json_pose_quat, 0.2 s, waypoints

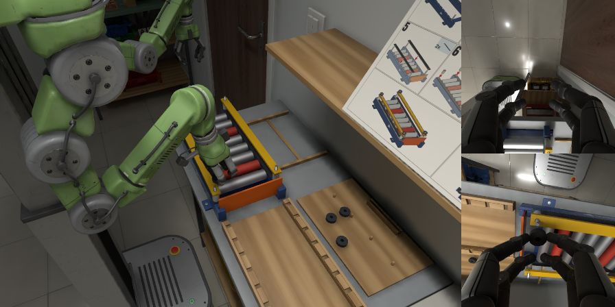R 312 -159 143, 22 4 -97, -17 98 0, 24, tips 18 -20 147, 18 20 147, -18 11 144, -18 -11 144. L 433 493 151, 0 0 -100, 100 0 0, 39, tips 18 28 146, 18 -28 147, -18 -28 147, -18 27 147. Base. Camera 118 -758 799, 25 69 -68, 92 -39 -5
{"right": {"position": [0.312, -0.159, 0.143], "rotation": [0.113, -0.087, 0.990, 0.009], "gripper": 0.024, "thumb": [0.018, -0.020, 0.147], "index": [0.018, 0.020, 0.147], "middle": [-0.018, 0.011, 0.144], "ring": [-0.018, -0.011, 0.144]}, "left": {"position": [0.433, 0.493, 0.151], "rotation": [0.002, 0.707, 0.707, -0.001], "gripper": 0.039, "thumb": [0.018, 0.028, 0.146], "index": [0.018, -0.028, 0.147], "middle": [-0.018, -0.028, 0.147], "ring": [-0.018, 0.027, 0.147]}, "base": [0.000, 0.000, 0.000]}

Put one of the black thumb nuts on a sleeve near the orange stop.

{"right": {"position": [0.307, -0.161, 0.139], "rotation": [0.114, -0.087, 0.990, 0.010], "gripper": 0.009, "thumb": [0.018, -0.013, 0.145], "index": [0.018, 0.010, 0.144], "ring": [-0.018, -0.012, 0.144]}, "left": {"gripper": 0.040, "ring": [-0.018, 0.027, 0.146]}}
